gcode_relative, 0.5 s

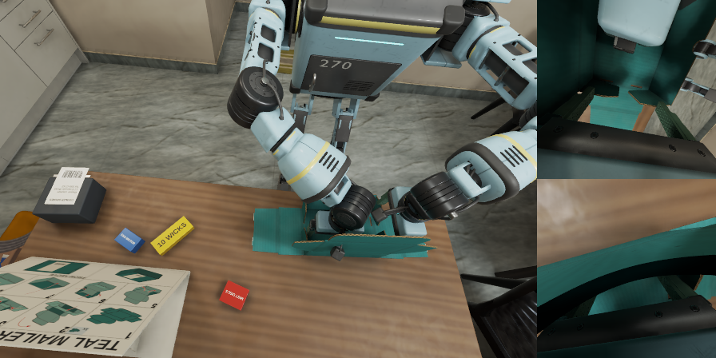R 566 -27 815, 0 0 -100, 4 -100 0, 100. L 537 110 883, -8 0 -100, -99 -8 8, 107. Base. Camera 782 -209 1497, -48 -1 -87, -10 99 4

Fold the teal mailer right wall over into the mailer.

T1 G91 G1 X0.0 Y0.0 Z0.0 A0.0 B0.0 C0.0 S100.5
T2 G91 G1 X7.0 Y0.9 Z-7.7 A-0.2 B-2.7 C0.0 S63.3
